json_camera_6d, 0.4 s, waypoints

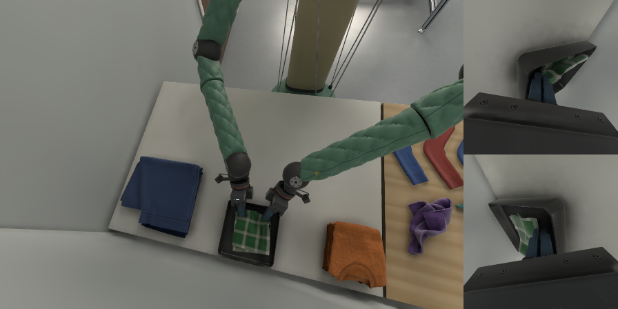R 40 219 834, 9 89 45, 24 -46 85, 3. L 129 227 813, -38 77 52, -24 46 -85, 3. Base. Camera 881, -13 -35 -93
{"right": {"position": [0.040, 0.219, 0.834], "rotation": [-0.967, -0.032, 0.254, 0.240, -0.462, 0.854], "gripper": 0.003}, "left": {"position": [0.129, 0.227, 0.813], "rotation": [0.895, 0.447, -0.011, -0.241, 0.461, -0.854], "gripper": 0.003}, "base": [0.000, 0.000, 0.000]}

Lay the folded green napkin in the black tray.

{"right": {"position": [0.039, 0.219, 0.832], "rotation": [-0.967, -0.032, 0.254, 0.239, -0.462, 0.854], "gripper": 0.018}, "left": {"position": [0.129, 0.228, 0.812], "rotation": [0.896, 0.444, -0.017, -0.246, 0.464, -0.851], "gripper": 0.008}, "base": [0.000, 0.000, 0.000]}
